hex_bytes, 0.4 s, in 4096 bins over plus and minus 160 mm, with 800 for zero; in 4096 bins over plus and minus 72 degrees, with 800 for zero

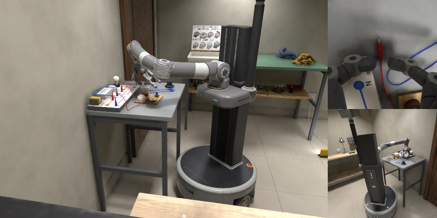R -155 557 1765, 17 97 15, 91 -9 -41, 18, tips 0 -22 158, 30 124 157, 0 19 160, -30 116 165. Base. Camera 1396, 0 39 92, 100 1 0

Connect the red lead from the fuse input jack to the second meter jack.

7C77E291381980A7C6E228008008008008008008008008008008257EB800800800
